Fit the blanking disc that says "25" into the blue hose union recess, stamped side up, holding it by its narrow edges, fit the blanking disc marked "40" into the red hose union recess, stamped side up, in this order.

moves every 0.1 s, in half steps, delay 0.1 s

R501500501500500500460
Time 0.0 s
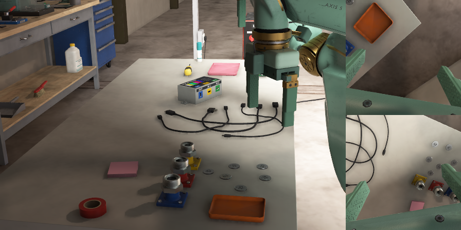C519 R554563590501600500536500407110e565538655 L545583474500600500537500407110e609548445

R498512487500506500460e483508492
R494532466500514500460e457520475 L501498501
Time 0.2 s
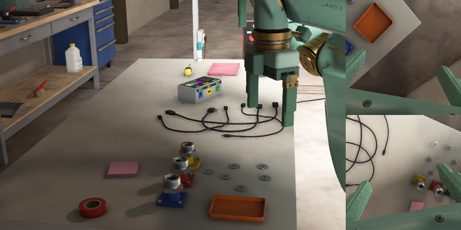C519 R554564589501600500535500406071e564539654 L545583474500600500537500407110e609548445

R488552444500524500473e439528460
R485568427500534500500e433530446 L501500499
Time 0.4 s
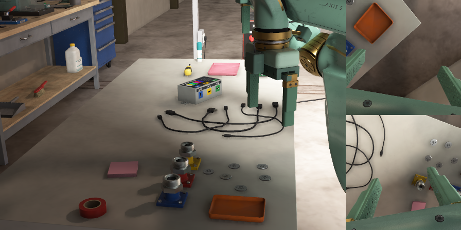C519 R553568585501600500529500404055e561540652 L545583474500600500537500407110e609548445

R486578420499542501500
R485582418497548500500
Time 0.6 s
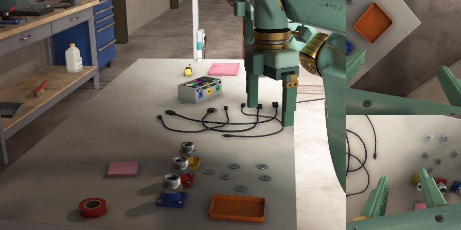C519 R552576577501600501516501401044e554543646 L544583474500600500537500407110e609548445

R483580420497550500500
R483582420497554500500
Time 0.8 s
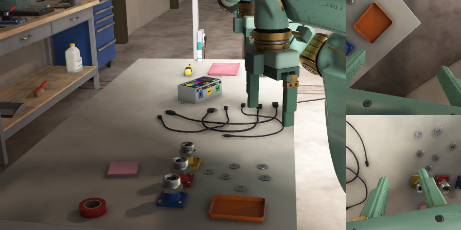C519 R550585568501600501497501400044e548546639 L545583474500600500537500407110e609548445

R483584420497556500500
R485584421497556500500
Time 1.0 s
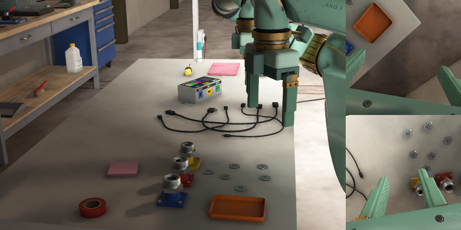C519 R547597557501600501472501404044e540552628 L545583474500600500537500407110e609548445

R483584422499556501500
R482586424499556501500
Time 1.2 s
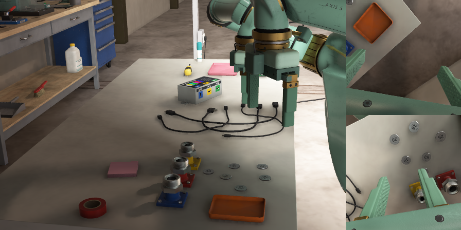C519 R546604551501600501458501409044e538554624 L545583474500600500537500407110e609548445

R482588424497556500500
R480588425497552500500
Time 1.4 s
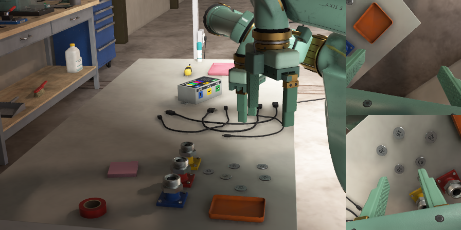C519 R544613543501600501440501420044e535559615 L545583474500600500537500407110e609548445

R480590428499548501500
R482590430499544501500
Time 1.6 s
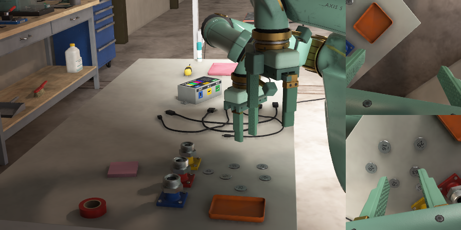C519 R542623534501600501426501433044e533565608 L545583474500600500537500407110e609548445

R485580441499536501500
R487562456499526501500
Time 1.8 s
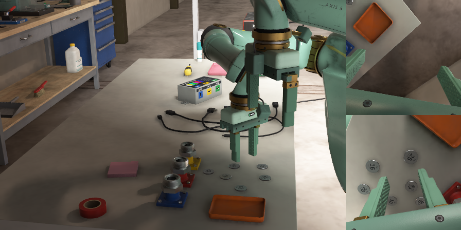C519 R540633527501600501416501446044e532571600 L545583474500600500537500407110e609548445

R491538475499514501500
R497514489
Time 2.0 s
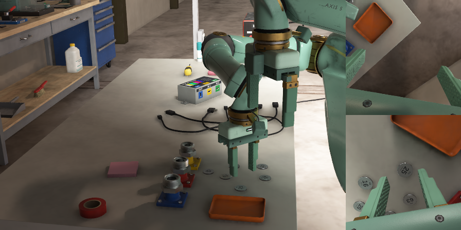C519 R539640523501600501412501453044e532577594 L545583474500600500537500407110e609548445

hold
R499498501499500501500
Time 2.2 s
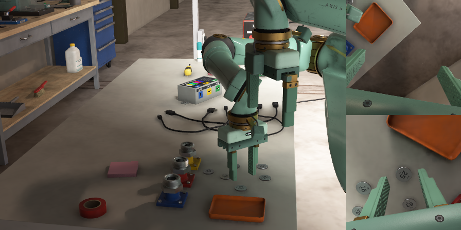C519 R539640522501600501412501453044e532577593 L545583474500600500537500407110e609548445

hold
R500514503
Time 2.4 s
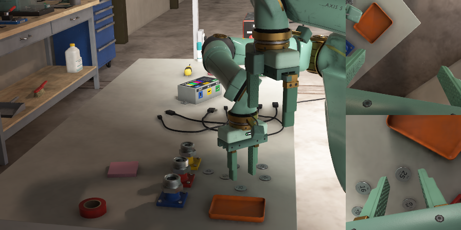C519 R539640522500600500412501453044e532577594 L545583474500600500537500407110e609548445

R502538507
R503546508
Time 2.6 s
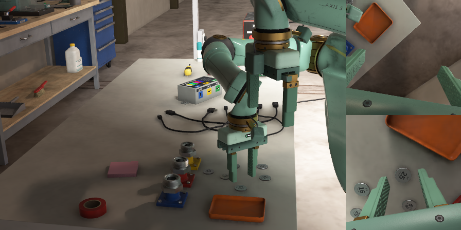C519 R539642523500600500412500453044e532578594 L545583474500600500537500407110e609548445

R501536504
R501520501
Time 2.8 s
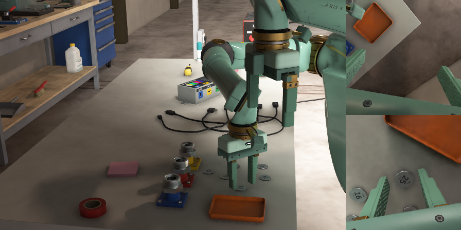C519 R539648524500600500412500453044e531582594 L544583474500600500537500407110e609548445

R501510501
hold
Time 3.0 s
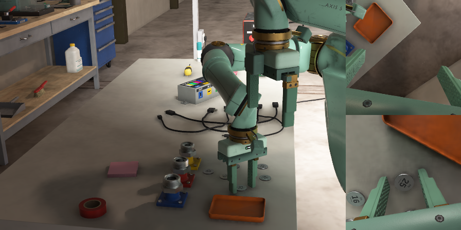C519 R539650524500600500412500453044e531583594 L545583474500600500537500407110e609548445

hold
R500500500500500500480
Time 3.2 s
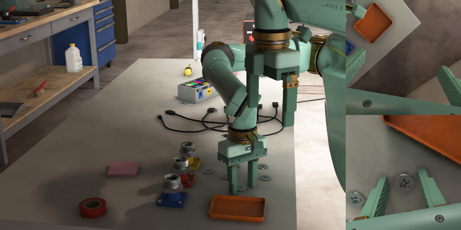C519 R539650524500600500412500453044e531583594 L545583474500600500537500407110e609548445

hold
hold
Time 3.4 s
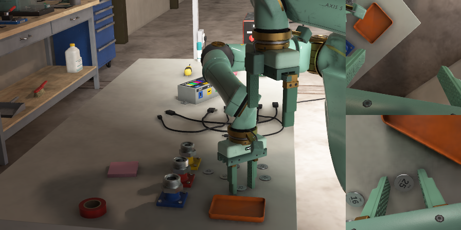C519 R539649524501600500412501453029e531583594 L545583474500600500537500407110e609548445

hold
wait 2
R490472493496512501500
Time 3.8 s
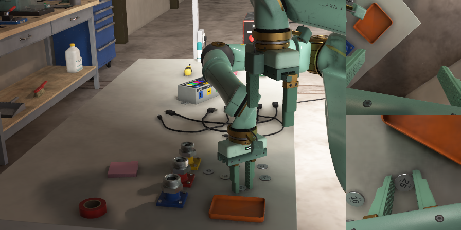C519 R539650524500600500412501453028e531583594 L545583474500600500537500407110e609548445

R473442482493524502500
R444430466490538502500
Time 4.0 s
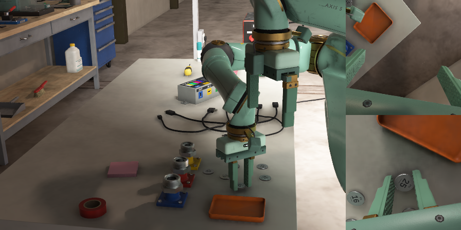C519 R536644522500600498408499461028e531580595 L545583474500600500537500407110e609548445

R416434452489550503500
R395446448484558502500
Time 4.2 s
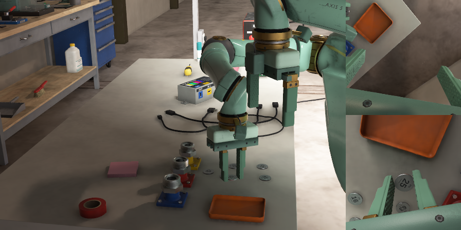C519 R530638518499600495403498474028e532579594 L545583474500600500537500407110e609548445

R386460451483560500500
R378472454482562499500
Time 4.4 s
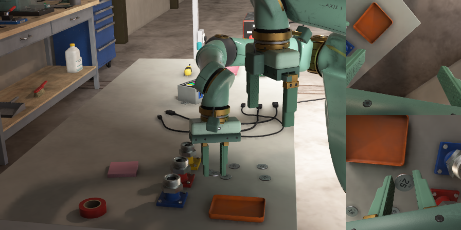C519 R515632511497599489400497502028e533577588 L545583474500600500537500407110e609548445

R381484459482556499500
R402496472486540500500
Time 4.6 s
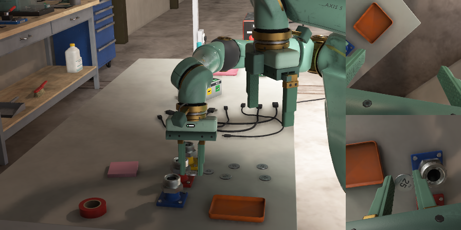C519 R505631508496599485402499519028e534578585 L545583474500600500537500407110e609548445

R426504484492526500500
R460504492
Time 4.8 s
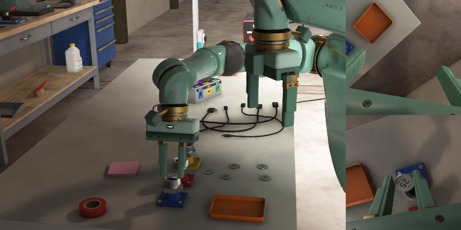C519 R493631505494598481406501533028e538580575 L545583474500600500537500407110e609548445

R487502496500504503500
hold
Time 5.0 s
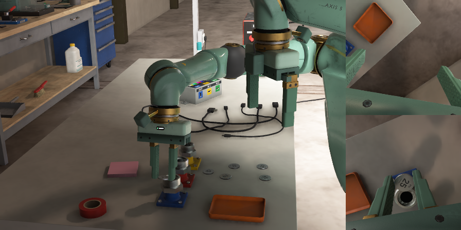C519 R492631505493598481406500535028e539580573 L545583474500600500537500407110e609548445

hold
hold
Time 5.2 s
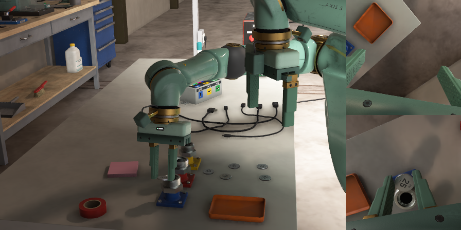C519 R492631505493598481406500535028e539580573 L545583474500600500537500407110e609548445

hold
R503498503
hold
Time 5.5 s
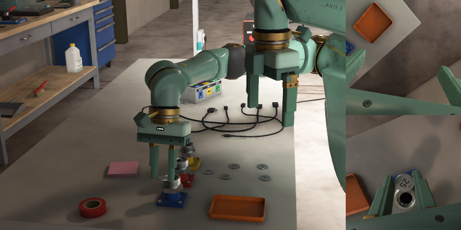C519 R492631505493598481406500535028e539580573 L545583474500600500537500407110e609548445

hold
hold
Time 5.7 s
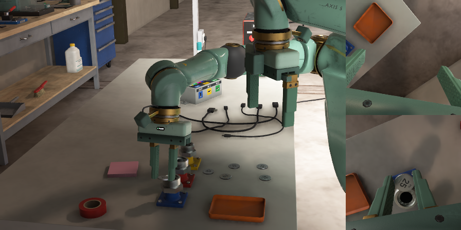C519 R492631505493598481406500535028e539580574 L545583474500600500537500407110e609548445

R515504522
R526508542
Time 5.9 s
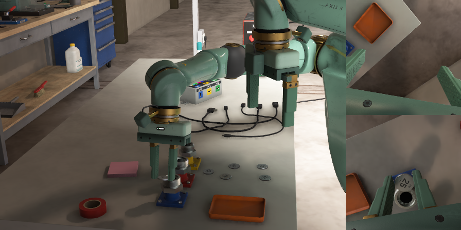C519 R493631506492598481406499535028e537580577 L545583473500600500537500407110e609548445

R522510538
R513508521
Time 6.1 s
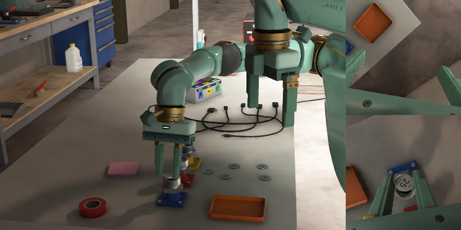C519 R495633511492598481406500535028e534580585 L544583474500600500537500407110e609548445

R507506510
R504504507
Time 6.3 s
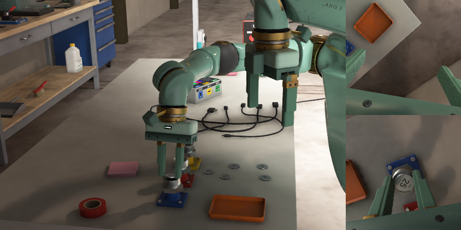C519 R496633512493598481406500535028e534581586 L545583474500600500537500407110e609548445

R503502508
R503502506
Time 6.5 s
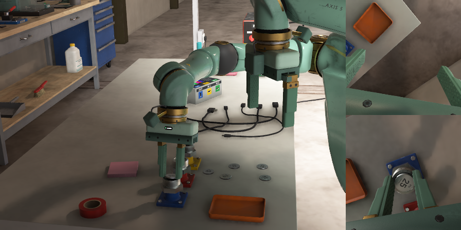C519 R496634512493598480406500535028e533581587 L545583474500600500537500407110e609548445

hold
hold
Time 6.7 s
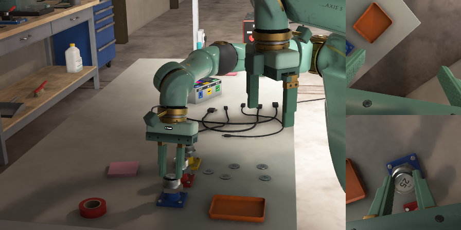C519 R496634512492598480406500535028e533581588 L545583474500600500537500407110e609548445

R503502506500500500510
hold
R503502506501500499500
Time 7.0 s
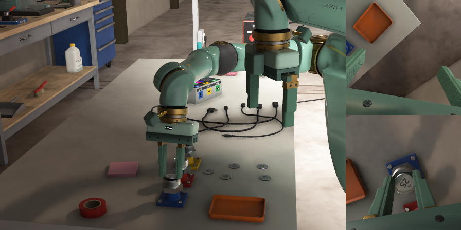C519 R496634512492598480406500535038e533581588 L545583474500600500537500407110e609548445

hold
hold
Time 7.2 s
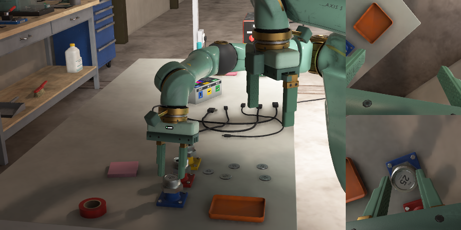C519 R496634513493598480406500535038e533581588 L545583474500600500536500407110e609548445

hold
R501500499500500500497
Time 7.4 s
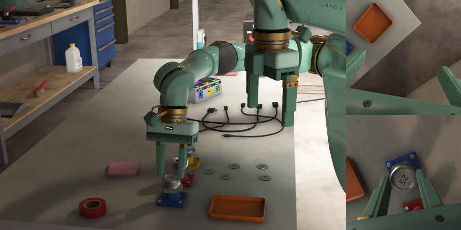C519 R496634513493598481406500535038e533581588 L545583474500600500537500407110e609548445

R501500499500500500509
R501500499500500500490
hold
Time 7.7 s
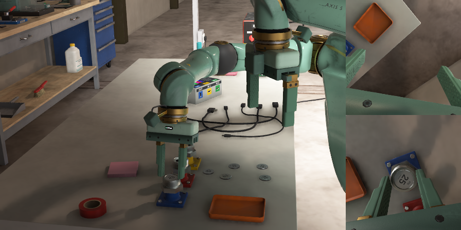C519 R496634513493598481406500535038e533581588 L545583474500600500537500407110e609548445

R501500499500500500509
hold
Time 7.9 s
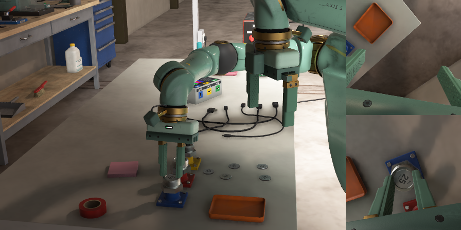C519 R496634513493598481406500535028e533581588 L545583474500600500537500407110e609548445

hold
hold
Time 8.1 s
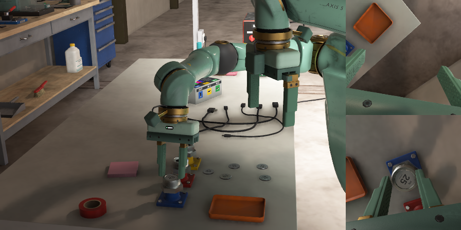C519 R497634513493598481406500535037e533581588 L545583474500600500537500407110e609548445

R514484511501492501507
R532468525504484501500e492486534
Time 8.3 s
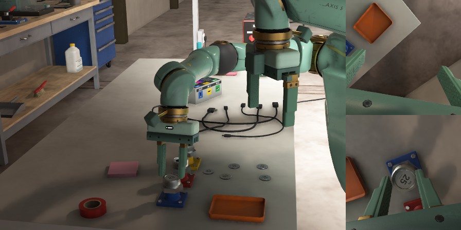C519 R497634513493598481406500534044e533581588 L545583474500600500537500407110e609548445

R549468544507476501500
R560480558510470501500
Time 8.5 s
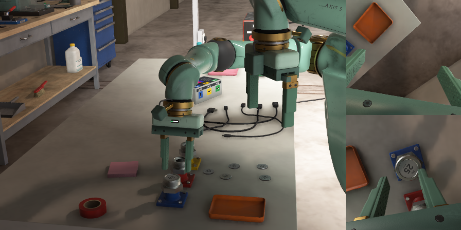C519 R502629518494598483403498525044e532579595 L545583474500600500537500407110e609548445

R562494565513466501500
R558506564514466500500
